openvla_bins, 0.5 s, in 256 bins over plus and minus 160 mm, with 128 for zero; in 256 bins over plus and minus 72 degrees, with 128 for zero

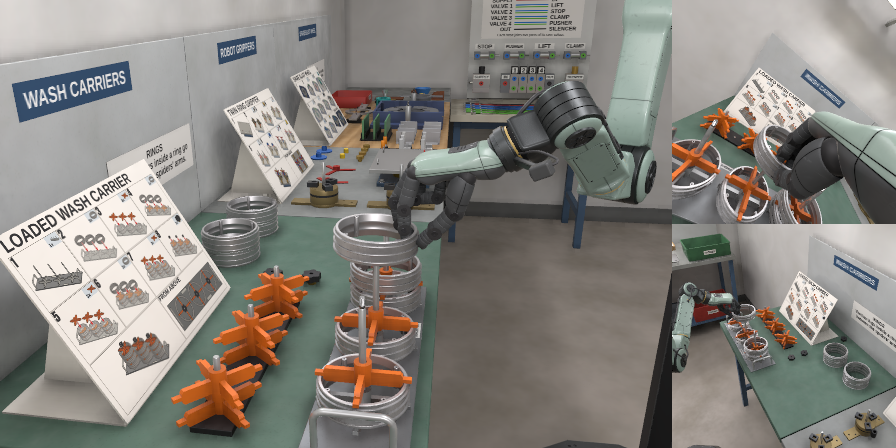R 118 16 892, -29 86 42, -91 -38 15, 2, tips 19 46 148, 30 67 150, 8 69 149, -14 52 67. Base. Camera 543, -2 -94 -35

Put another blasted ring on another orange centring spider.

129 187 149 128 133 127 0 128 128 128 128 128 128 128 128 128 128 128 128 128 128 128
